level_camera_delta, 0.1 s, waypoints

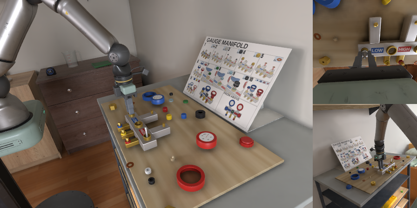R -147 371 680, 0 100 0, 44 0 -90, 17. Camera 439, -5 46 88, 99 11 0

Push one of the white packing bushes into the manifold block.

R500502500500499500506
